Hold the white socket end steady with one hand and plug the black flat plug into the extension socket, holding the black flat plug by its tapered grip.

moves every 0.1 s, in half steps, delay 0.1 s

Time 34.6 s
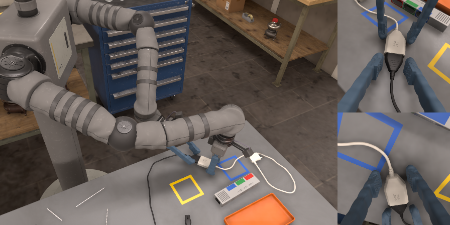C543 R553721409494600503456500410045e476654385 L536719417574557465457500409038e480630506

hold
hold
R501502498499500497478 L500500500502500501481
hold
hold
R501502498500500500500
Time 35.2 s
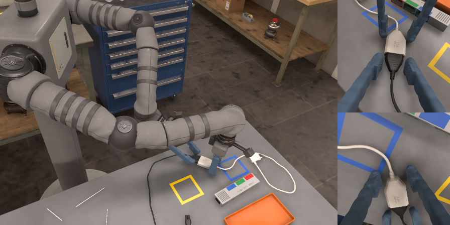C543 R553721409496600502457500410044e476653385 L536719417574558465457500410038e480630506

hold
hold
L503502499
R498500503 L507502497
R494500506 L513502494
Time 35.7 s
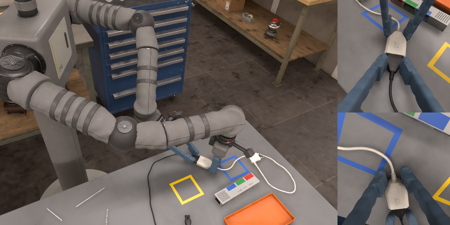C543 R554722408496600502457500410024e476653385 L535719417574558465457500410022e480630505

R491500506 L517502491498500499500
R488500509 L522502490e502522504
R485502510 L525502489e503528507
R483504513 L531500488e502532508
R479506515 L535500488
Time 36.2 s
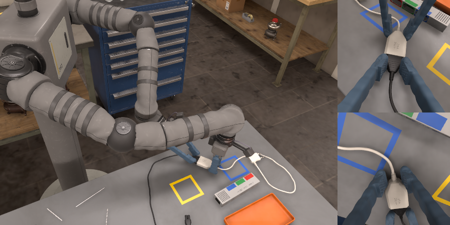C543 R554721408497600501456500410024e475654384 L536719416573558465457500410022e480631506

R479506515 L535500488
R474506519 L539500489
R473506521 L543500486
R472508523 L545500487
hold
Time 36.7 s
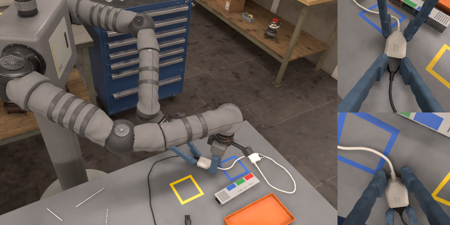C543 R553720407499600500456500410026e474654382 L537719415572560465457500410022e480633506

R478514522 L536498494
R484516518 L527498498
R491516515 L520498502
R494512513 L510500506
R496510511 L508500507
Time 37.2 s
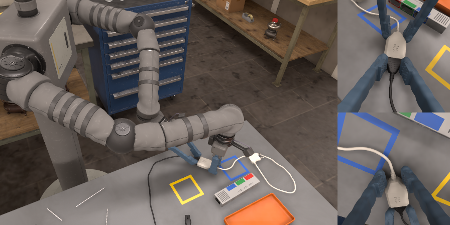C543 R553721408497600501456500410027e475653383 L537719415573559465457500410022e480634506

L507502504e499498497
hold
hold
R497502505
hold
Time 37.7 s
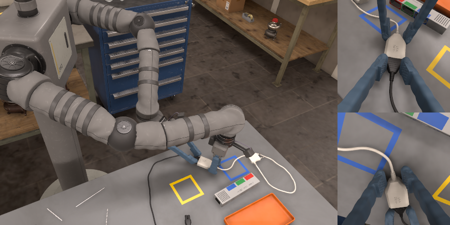C543 R553721408496600502457500410027e476653385 L537719416574557465457500410022e480633507

hold
R503498502502500501540 L499498506500500500540
R510490499502500501540 L489490510500500500540e499478502
R514476497502500501540 L479474515500500500540e501460505
R512458496500500500540 L470458519500500500540
R509440496500500500531 L462440524500500500540
R507426497 L456426527500500500520
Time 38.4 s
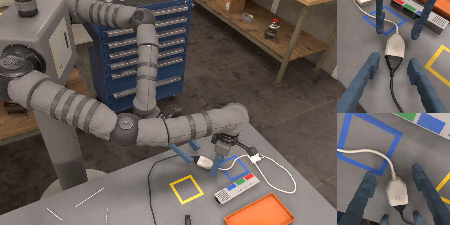C543 R555716408496600503457500410065e477650386 L533713419574557465457500410061e480626509

R504416498 L452416529e495414527
R504414498 L451414531
R504418498 L455420529
R504430498 L461432526
R503452499 L475454515
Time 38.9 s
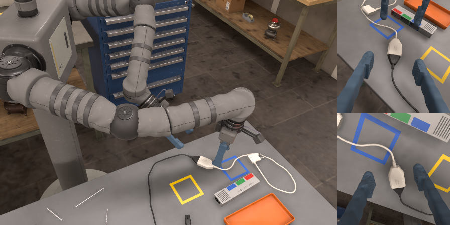C543 R556701407496600503457501410070e478642386 L525698424574557464457499410071e480612514

L486476508
R500492500
hold
hold
hold
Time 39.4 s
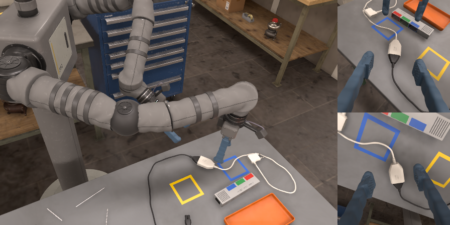C543 R556697407496600503457500410070e478638386 L522694426574557465457500410071e479607516

hold
hold
hold
hold
hold
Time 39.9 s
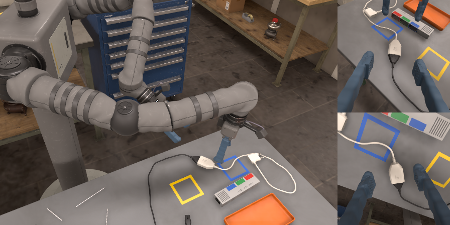C543 R556697407496600503457500410070e478638386 L522694426574557465457500410071e479607516

done
